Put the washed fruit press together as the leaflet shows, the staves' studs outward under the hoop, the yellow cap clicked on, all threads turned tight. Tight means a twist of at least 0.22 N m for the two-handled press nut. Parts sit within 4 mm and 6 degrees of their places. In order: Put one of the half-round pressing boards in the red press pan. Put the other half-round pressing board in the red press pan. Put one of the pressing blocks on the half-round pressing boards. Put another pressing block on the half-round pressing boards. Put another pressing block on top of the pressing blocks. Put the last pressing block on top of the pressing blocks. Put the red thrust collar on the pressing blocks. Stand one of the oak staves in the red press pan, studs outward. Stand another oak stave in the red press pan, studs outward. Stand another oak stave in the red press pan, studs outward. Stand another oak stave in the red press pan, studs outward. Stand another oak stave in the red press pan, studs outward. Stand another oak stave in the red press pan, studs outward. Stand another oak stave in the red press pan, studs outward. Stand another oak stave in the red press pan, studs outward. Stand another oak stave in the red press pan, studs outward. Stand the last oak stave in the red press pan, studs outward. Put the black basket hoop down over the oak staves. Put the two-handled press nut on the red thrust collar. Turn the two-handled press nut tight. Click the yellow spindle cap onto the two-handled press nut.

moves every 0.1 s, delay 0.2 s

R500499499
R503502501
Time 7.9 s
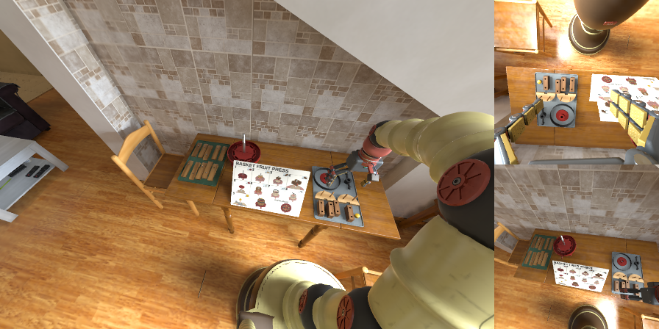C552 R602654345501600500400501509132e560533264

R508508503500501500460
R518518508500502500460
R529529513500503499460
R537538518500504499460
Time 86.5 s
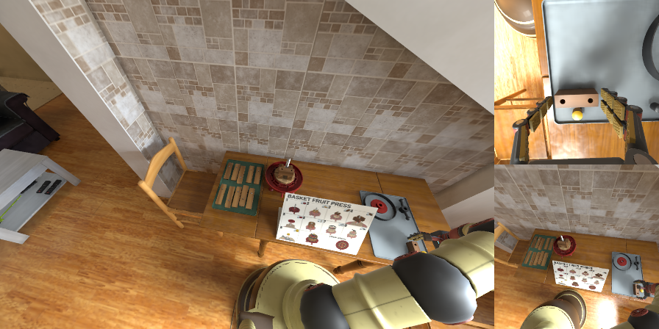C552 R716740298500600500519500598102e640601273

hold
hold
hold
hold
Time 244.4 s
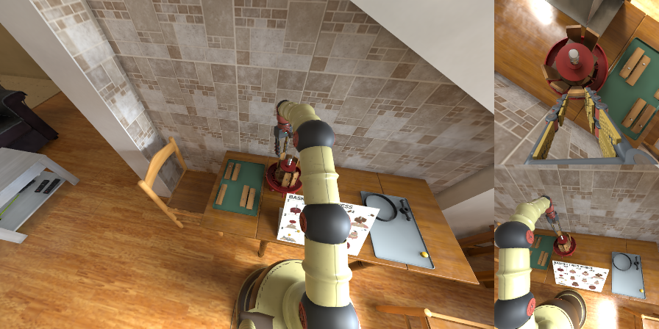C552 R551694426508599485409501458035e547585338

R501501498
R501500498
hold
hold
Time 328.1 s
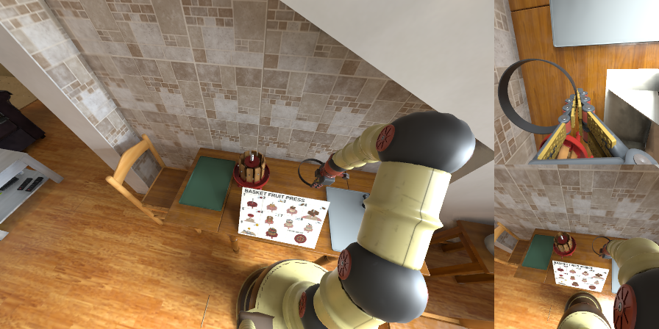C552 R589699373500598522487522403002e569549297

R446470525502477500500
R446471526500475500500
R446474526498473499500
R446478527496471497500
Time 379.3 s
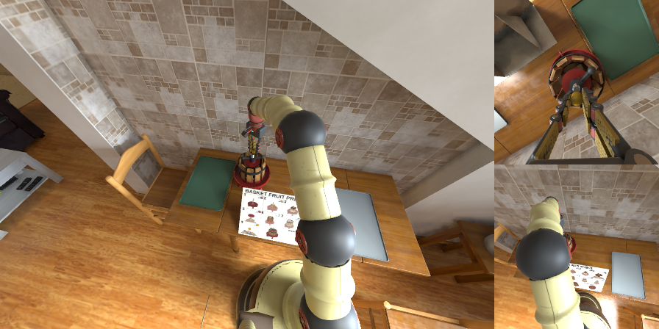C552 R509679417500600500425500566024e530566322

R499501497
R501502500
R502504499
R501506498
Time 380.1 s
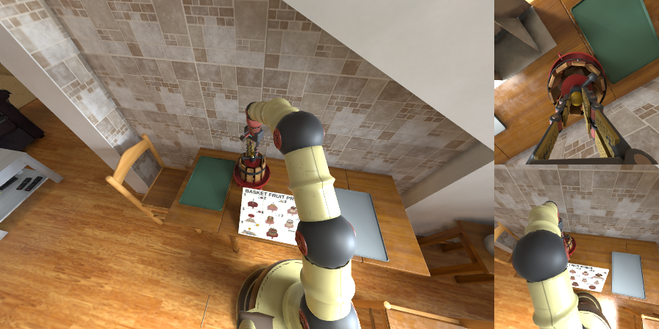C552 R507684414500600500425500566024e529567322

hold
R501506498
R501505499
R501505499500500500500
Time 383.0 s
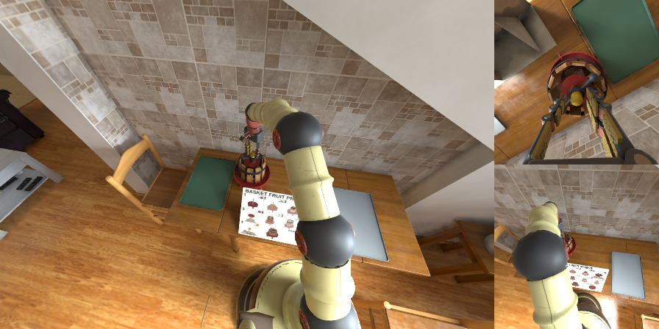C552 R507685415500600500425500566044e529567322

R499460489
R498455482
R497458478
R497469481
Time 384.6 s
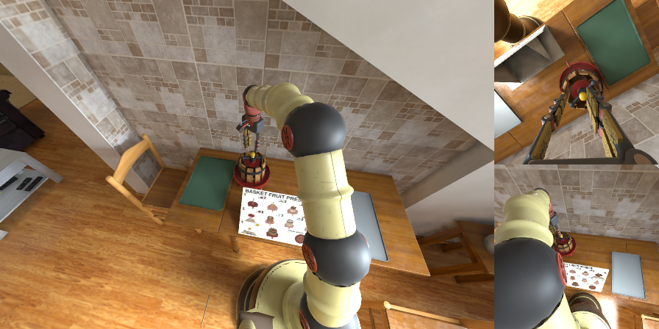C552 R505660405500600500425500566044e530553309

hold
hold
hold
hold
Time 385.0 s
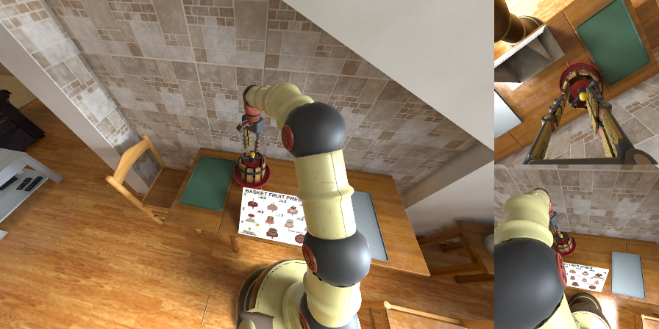C552 R505659405500600500425500566044e530553309

done
